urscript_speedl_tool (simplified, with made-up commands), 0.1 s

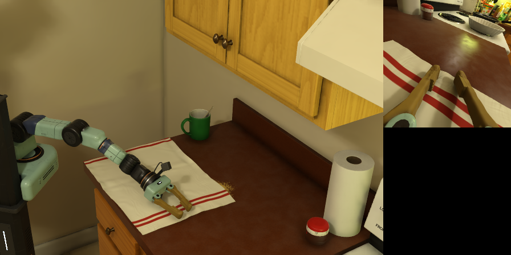R -11 1030 1321, 75 35 -56, -59 0 -80, 29. Camera 1962, 1 49 87, 100 -2 0

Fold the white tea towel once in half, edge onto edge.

speedl(in_tool([-0.001, -0.015, -0.002, -0.02, 0.01, 0.03]), a=5)
rq_move(205)
